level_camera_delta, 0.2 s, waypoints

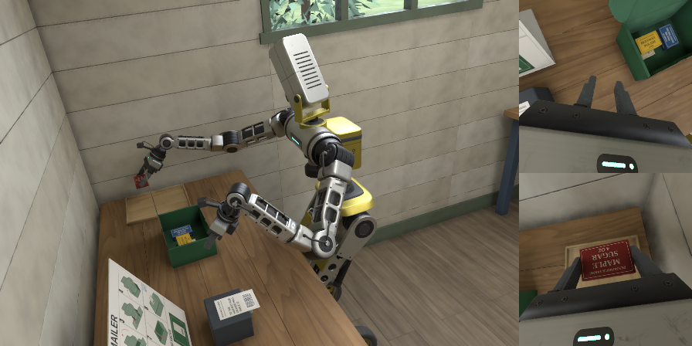R -614 762 1545, -66 70 -27, -38 0 92, 85. L -232 733 1005, -54 83 15, 27 0 96, 34. Base. Camera 892, -5 45 89, 99 10 0

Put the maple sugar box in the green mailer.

R500480500500500500490 L500480500 B500500500
